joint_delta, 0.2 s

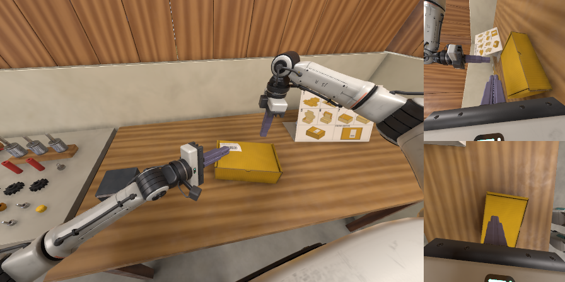R joints 83 57 -73 85 -95 101 -39, 504 -377 178, 0 0 -100, -91 41 0, 0. L joints 48 20 -72 105 35 -23 -60, 461 -186 183, 36 -90 -22, -29 11 -95, 0. Torso joints 376. Base. Head -19 43. Camera 148 -27 551, 69 -24 -68, -33 -94 0

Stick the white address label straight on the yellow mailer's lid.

R500500500500501500500501 L507393490409472494502499 B500500500
